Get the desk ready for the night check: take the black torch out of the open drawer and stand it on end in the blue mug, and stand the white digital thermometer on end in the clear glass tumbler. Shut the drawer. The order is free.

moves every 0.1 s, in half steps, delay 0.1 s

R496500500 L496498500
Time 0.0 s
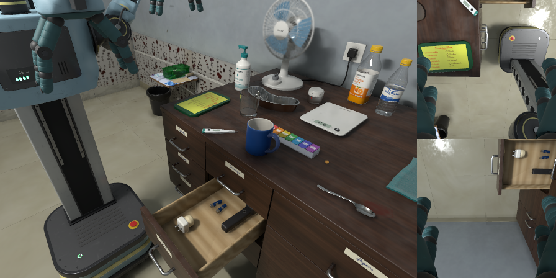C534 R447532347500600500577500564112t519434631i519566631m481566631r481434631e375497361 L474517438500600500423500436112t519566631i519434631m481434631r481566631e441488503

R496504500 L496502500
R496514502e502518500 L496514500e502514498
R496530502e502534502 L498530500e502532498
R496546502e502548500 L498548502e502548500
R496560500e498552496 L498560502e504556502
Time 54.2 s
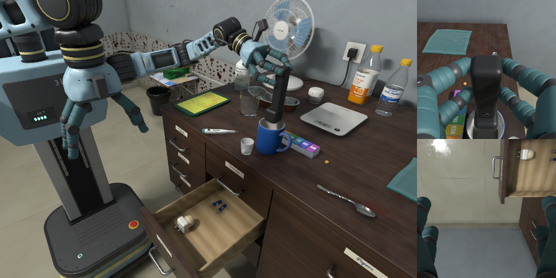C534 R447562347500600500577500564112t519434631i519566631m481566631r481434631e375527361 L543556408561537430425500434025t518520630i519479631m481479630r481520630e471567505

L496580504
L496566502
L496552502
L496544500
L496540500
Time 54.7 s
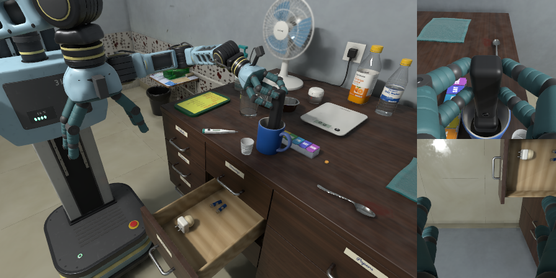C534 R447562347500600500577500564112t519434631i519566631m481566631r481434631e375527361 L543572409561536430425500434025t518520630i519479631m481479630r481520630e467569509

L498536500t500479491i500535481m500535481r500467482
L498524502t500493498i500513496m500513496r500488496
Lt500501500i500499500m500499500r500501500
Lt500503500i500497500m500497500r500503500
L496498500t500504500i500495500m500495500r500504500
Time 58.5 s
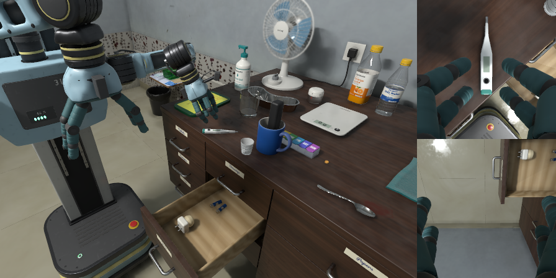C534 R447562347500600500577500564112t519434631i519566631m481566631r481434631e375527361 L497598434544590497494500400031t518523631i519476631m481477631r481523631e467568509

L498498500
hold
L498510500t500497499i500503499m500504499r500497499
L498532500t500494498i500509498m500510497r500492498
L498548500t500498500i500503500m500504499r500497500
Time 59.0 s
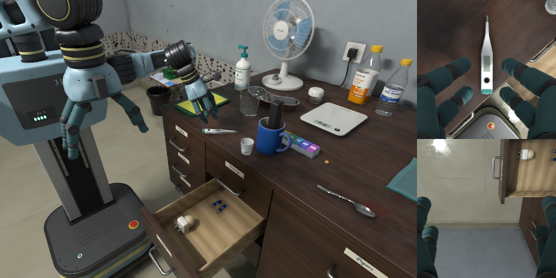C534 R447562347500600500577500564112t519434631i519566631m481566631r481434631e375527361 L497598434544590498494500400030t518523631i519477631m481477631r481523631e467568509

L498552500t500495499i500508498m500508498r500492498e489508507
L498546500t500501501i500499501m500499501r500501501e491510509
L496538502t500496499i500505499m500505499r500495499
L496526502t500501501i500497502m500496502r500503502
L496514500t500501501i500497501
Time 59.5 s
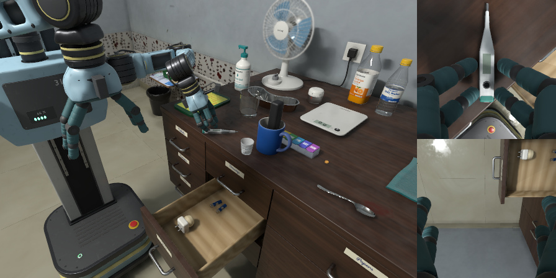C534 R447562347500600500577500564112t519434631i519566631m481566631r481434631e375528361 L497608434544590498494500400019t518518630i519483630m481484630r481517630e466569510

hold
L498500500
Lt500495500i500504500m500505500r500495500
hold
Lt500495500m500505500r500495500
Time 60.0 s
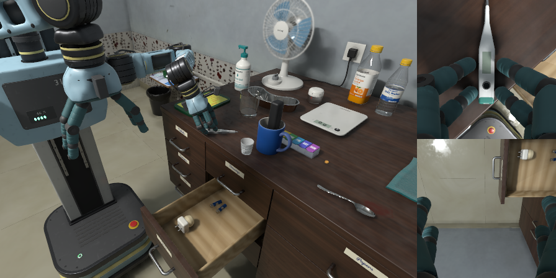C534 R447562347500600500577500564112t519434631i519566631m481566631r481434631e375527361 L497610434544590498494500400018t518517631i519482631m481483631r481517631e466569511

Lt500495500i500504500m500500499r500500499
Lt500495500i500504500m500500499r500500499
Lt500495500i500504501
Lt500495500i500504500
Lt500495500i500505500r500501500
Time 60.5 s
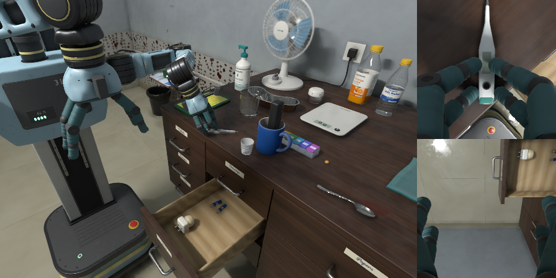C534 R447562347500600500577500564112t519434631i519566631m481566631r481434631e375528361 L497610434544590498494500400005t518509631i519488631m481483631r481517631e466569511

Lt500496500i500506500m500499500
Li500505500
Lt500498499i500502499m500502500r500499500
Lt500495498i500505497m500506499r500494499
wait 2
L500470502498498500500
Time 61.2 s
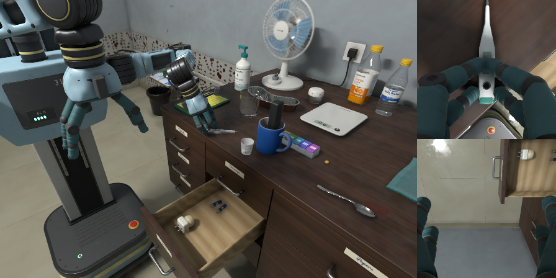C534 R447562347500600500577500564112t519434631i519566631m481566631r481434631e375527361 L497610434544590498494500400000t518504631i519492631m481484631r481516631e466569511

L506438504496496500500
L523408514490492503500
L542394524482486505500
L557400535473478508500
L563412539469472512500t500498498i500505498
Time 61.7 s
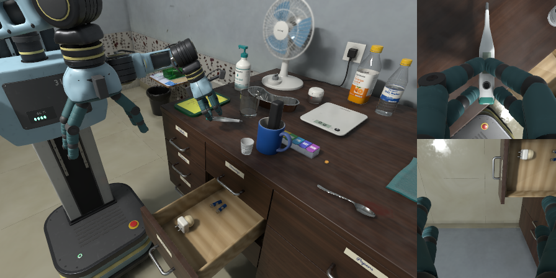C534 R447562347500600500577500564112t519434631i519566631m481566631r481434631e375527361 L502595436542591494500493400000t518504631i519492631m481484631r481516631e465569511

L561428539467468513500
L553440538467466513500e494508503
L547450536467466513500i500504498e498510500
L541456533469466515500t500497499
L537460533468466517500
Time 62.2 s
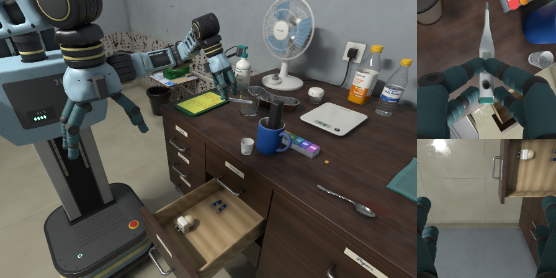C534 R447562347500600500577500564112t519434631i519566631m481566631r481434631e375527361 L514582444535592480525471408000t518505630i519492631m481484631r481516631e464570513

L532464531468466517500
L530468529470466518500t500498499
L528470528470464518500
L526472528470466518500
L524474528470466518500
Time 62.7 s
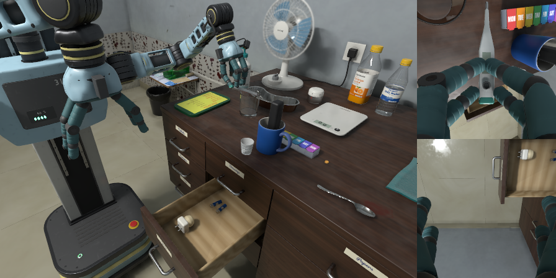C534 R447562347500600500577500564112t519434631i519566631m481566631r481434631e375527361 L521575450529590468551457426000t518505630i519492631m481484631r481516631e464571513

L522476526470466518500
L520478526470466520500
L518480526470466520500
L516480525470466520500
L516482525470464520500
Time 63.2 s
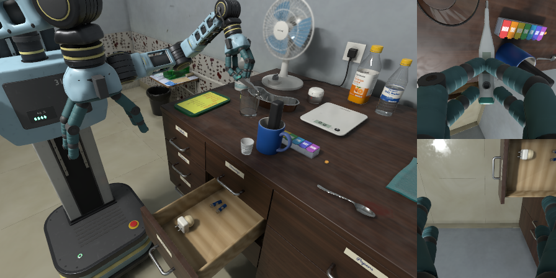C534 R447562347500600500577500564112t519434631i519566631m481566631r481434631e375527360 L526570455525586455573453451000t518505630i519492631m481484631r481516631e463571513

L514482525470466520500
L514484523470466520500
L514484523470466520500
L512486523470466520500
L512486523470466522500e494512503
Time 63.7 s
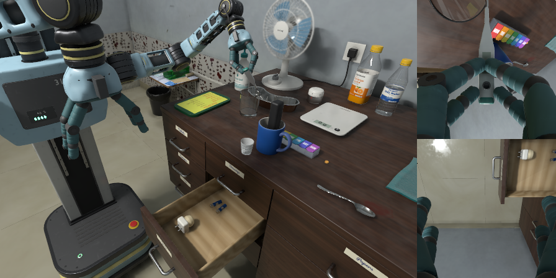C534 R447562347500600500577500564112t519434631i519566631m481566631r481434631e375527360 L530567460526578443589458482000t518505630i519492631m481484631r481516631e461572515

L510488523470466522500
L510488523470466522500i500503498
L510490523472466520500
L508488523472466520500
L508490523470466522500
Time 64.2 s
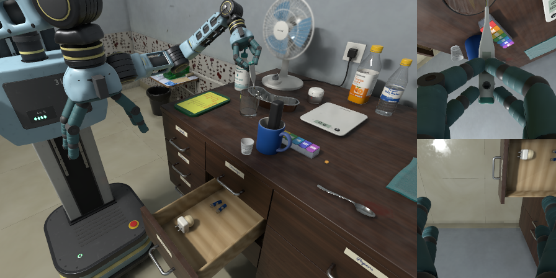C534 R447562347500600500577500564112t519434631i519566631m481566631r481434631e374527360 L533565465529569434595472513000t518505630i519492630m481484631r481516631e459574516

L506490521470466522500
L506492521470468522500
L506492521472470520500
L505492518476472518500e490514505
L503494514481478514500
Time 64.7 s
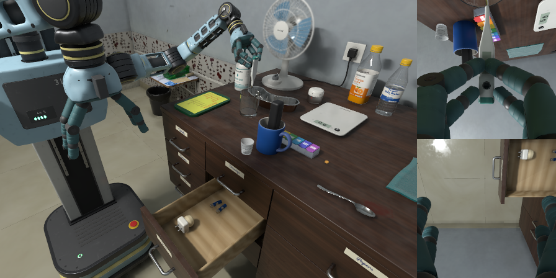C534 R447562347500600500577500564112t519434631i519566631m481566631r481434631e374527360 L535563469535560428592492539000t518505630i519492630m481484631r481516631e456576518

L501496508487486509500
L500496504
hold
hold
hold
L498528496
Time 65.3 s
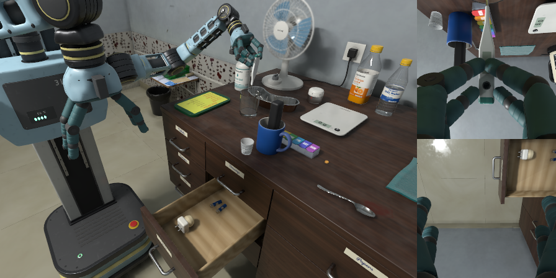C534 R447562347500600500577500564112t519434631i519566631m481566631r481434631e375528361 L536562470538557427588501547000t518505630i519492630m481484631r481516631e455578519

L501556492498500498500
L503582490496500498500e469534512
L505588490496498498500e469536510
L505578490
L503566490498500500500
